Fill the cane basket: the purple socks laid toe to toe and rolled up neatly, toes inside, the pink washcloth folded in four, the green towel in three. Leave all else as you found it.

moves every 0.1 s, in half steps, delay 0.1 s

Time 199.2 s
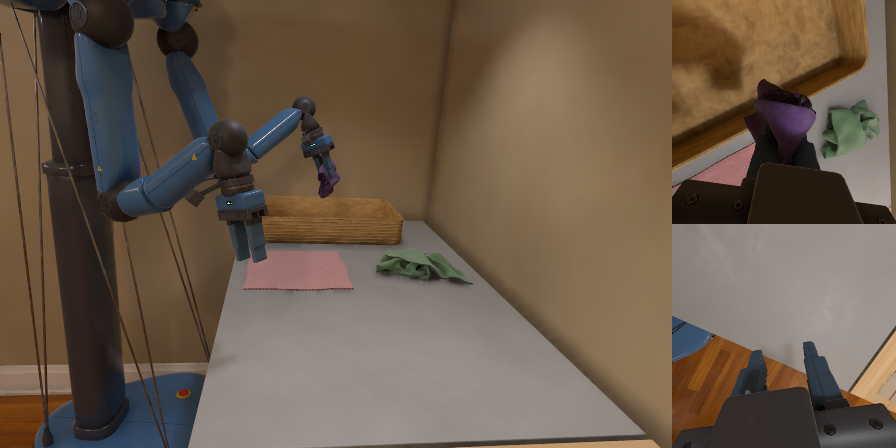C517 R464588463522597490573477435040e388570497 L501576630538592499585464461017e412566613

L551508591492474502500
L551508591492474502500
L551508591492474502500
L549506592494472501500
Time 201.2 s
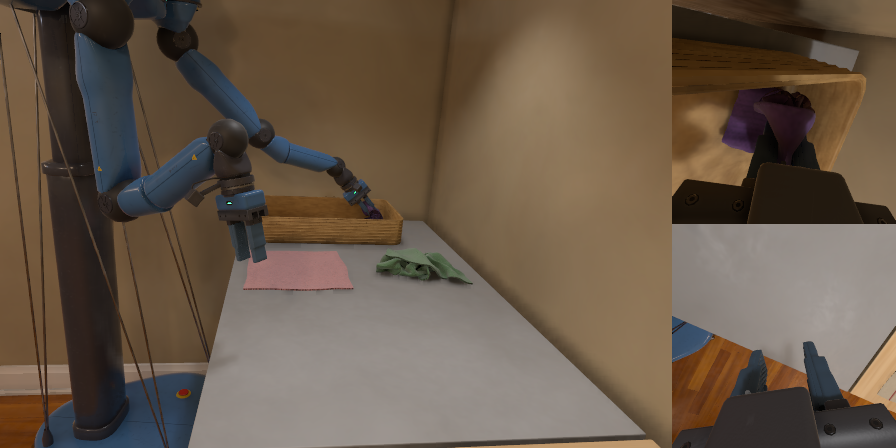C517 R465588463522597490573477435040e388570497 L544618679567574506573432508016e440545638

L483518497505500467534
L487508500502500481500
L493500499501500493500
L494496496
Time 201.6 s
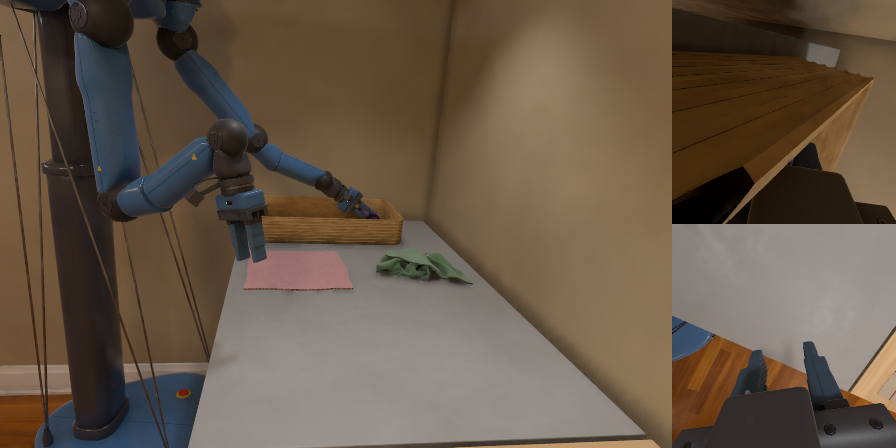C517 R464588463522597490573477436040e388570497 L543622680582556509556417506028e435549638

L492496497
L488498497
L485494496499500503500
L473484495498502510500
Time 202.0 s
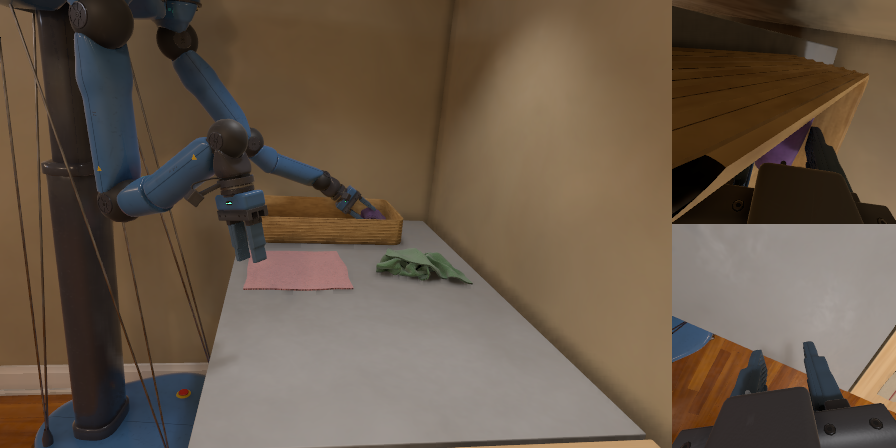C517 R464588463522597490573477435040e388570497 L541621679582556509556417506050e432552636

L462472493498502519500
L454458495497500523500
L450444497497498528500
L453432498497500532500
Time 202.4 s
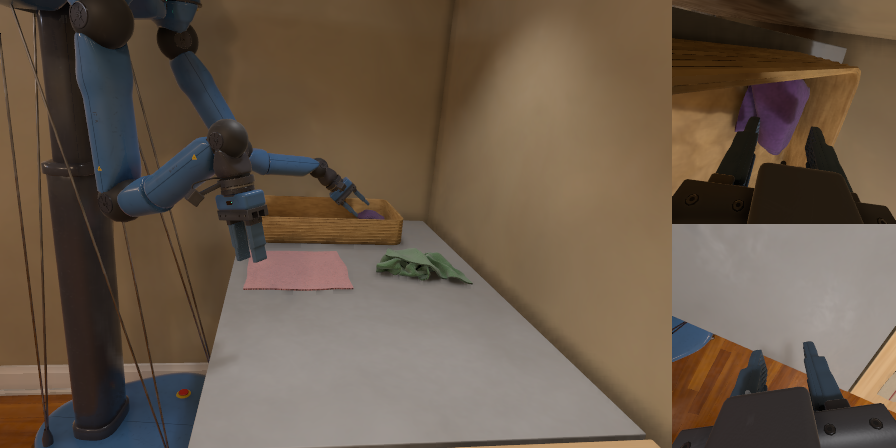C517 R464588463522597490573477436040e388570497 L533615678575565507565424507050e424559631

L459426497496500535500
L465424496496500539500
L470424496495500546500
L473422499494500553500
